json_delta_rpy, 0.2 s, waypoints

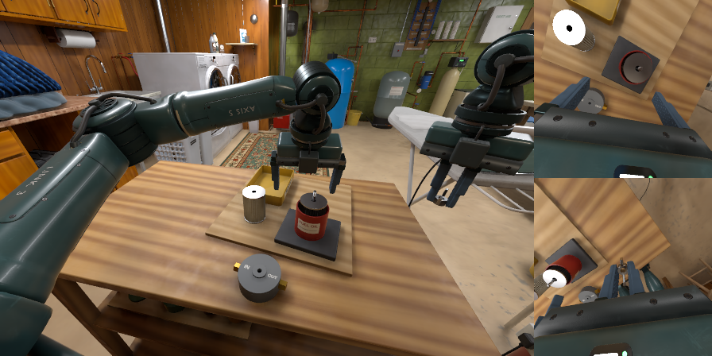R 486 -183 233, -1 0 -100, -43 -90 0, 17. L 497 61 203, 25 2 -97, 16 -99 2, 110. Base. Camera 115 27 446, 82 26 -51, 30 -95 0

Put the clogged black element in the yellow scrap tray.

{"right": {"position": {"x": -0.2, "y": 0.1, "z": -0.2}, "rotation": {"roll": 0.0, "pitch": 0.5, "yaw": -0.3}, "grip": 0.00}, "left": {"position": {"x": 41.8, "y": -23.5, "z": 0.1}, "rotation": {"roll": 1.6, "pitch": -4.2, "yaw": -7.1}}, "base": {"forward": 0.5, "left": 0.6, "turn_left": 0.0}}
